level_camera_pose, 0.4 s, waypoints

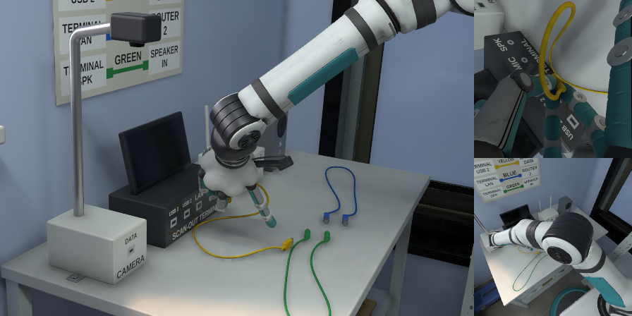R 0 429 1107, -5 76 65, -73 42 -54, 2, tips 0 -8 145, 97 -31 142, 7 10 147, -4 5 144, -89 -29 145. Camera 1376, 2 30 95, 100 -5 0
R500607527495576565427542446002t500500500i500500500m500500500r500500500l500500500

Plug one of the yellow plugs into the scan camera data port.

R492610507475554580459569440000t500509494i502499498m494490494r504495496
